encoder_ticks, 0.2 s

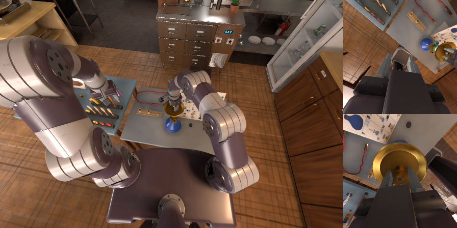R joints -24 52 31 60 -1 37 77, 500 5 346, 0 -1 -100, -80 -60 0, 44. L joints 22 1 20 115 1 35 -1, 376 315 581, 14 4 -99, 37 -93 1, 46. Torso joints 957. Base. Camera 9 4 1115, 49 2 -87, 4 -100 0
1775,2636,2402,2728,2041,2471,2929,44,2301,2064,2273,3357,2060,2452,2034,46,957,0,0,2048

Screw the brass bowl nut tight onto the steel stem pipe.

1776,2640,2398,2726,2042,2475,2615,44,2300,2064,2273,3357,2060,2452,2034,46,957,0,0,2048
